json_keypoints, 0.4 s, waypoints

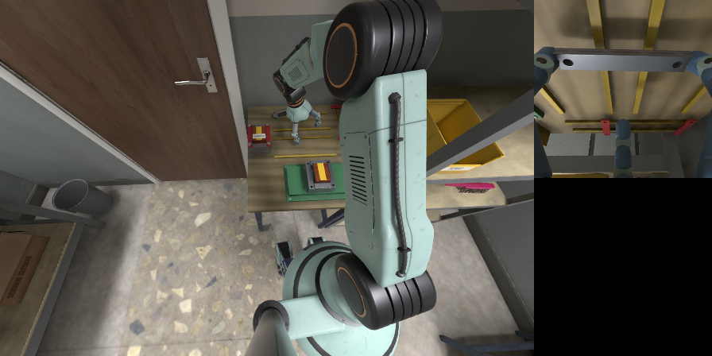R 521 -21 895, -2 -36 -93, 83 -53 19, 111, tips 0 -70 147, 57 37 147, -45 26 148. Base. Camera 34 202 1492, 42 -6 -91, -13 -99 0
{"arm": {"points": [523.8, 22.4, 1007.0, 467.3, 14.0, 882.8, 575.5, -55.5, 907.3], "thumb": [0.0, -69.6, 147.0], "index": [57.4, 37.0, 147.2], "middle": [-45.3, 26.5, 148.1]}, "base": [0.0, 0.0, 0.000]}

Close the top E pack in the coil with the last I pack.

{"arm": {"points": [469.8, 31.8, 1046.0, 419.4, 19.6, 923.2, 515.4, -42.1, 944.9], "thumb": [0.0, -60.5, 148.3], "index": [49.0, 22.5, 148.2], "middle": [-45.2, 26.6, 148.1]}, "base": [0.0, -0.2, 0.000]}
